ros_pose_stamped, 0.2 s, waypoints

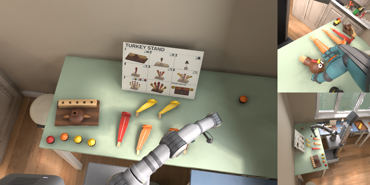R 376 -264 40, -24 -1 -97, -4 100 0, 54, tips 13 6 105, 18 74 106, 4 72 105. Base. Camera -60 -111 1474, 43 8 -90, 14 -99 -2
pose: {position: {x: 0.3765, y: -0.2636, z: 0.0399}, orientation: {x: 0.019, y: -0.993, z: 0.003, w: 0.119}}
gripper: {position: 0.0543}
thumb: {thumb_x: 0.0128, thumb_y: 0.0061, thumb_z: 0.1047}
index: {index_x: 0.0177, index_y: 0.0738, index_z: 0.1058}
middle: {middle_x: 0.0035, middle_y: 0.0722, middle_z: 0.1053}
base: {forward: 0.0000, left: 0.0000, turn_left: 0.000}

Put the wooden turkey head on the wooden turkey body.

pose: {position: {x: 0.3714, y: -0.2648, z: 0.0245}, orientation: {x: 0.018, y: -0.993, z: 0.005, w: 0.119}}
gripper: {position: 0.0491}
thumb: {thumb_x: 0.0128, thumb_y: 0.0071, thumb_z: 0.1047}
index: {index_x: 0.0177, index_y: 0.0707, index_z: 0.1058}
middle: {middle_x: 0.0035, middle_y: 0.0714, middle_z: 0.1053}
